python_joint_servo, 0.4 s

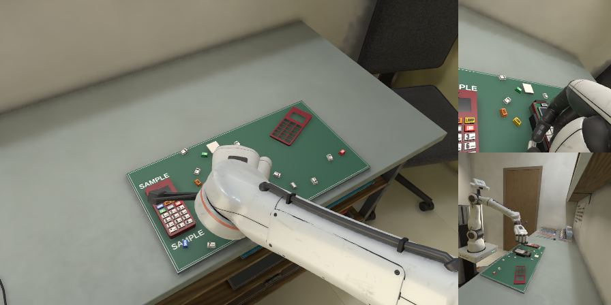R joints -17 -2 115 -60 57 65, 599 47 47, 7 -4 -100, 79 -60 8, 0, tips 24 51 154, 26 82 157, 9 63 96, -14 58 85, -31 58 77. Torso joints 331. Base. Camera 262 267 688, 53 -35 -77, -50 -86 5
arm.servo_j([-0.290, -0.028, 2.013, -1.051, 0.987, 1.126])
arm.gripper.move(0.000)
arm.move_thumb(0.024, 0.051, 0.154)
arm.move_index(0.026, 0.082, 0.157)
arm.move_middle(0.009, 0.063, 0.096)
arm.move_ring(-0.014, 0.058, 0.085)
arm.move_little(-0.031, 0.058, 0.077)
torso.move(0.331)
base.move(0.000, 0.000, 0.000)

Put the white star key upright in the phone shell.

arm.servo_j([-0.314, 0.081, 1.869, -1.175, 1.409, 1.327])
arm.move_thumb(0.024, 0.053, 0.153)
arm.move_index(0.026, 0.079, 0.155)
arm.move_middle(0.009, 0.062, 0.096)
arm.move_little(-0.030, 0.058, 0.077)
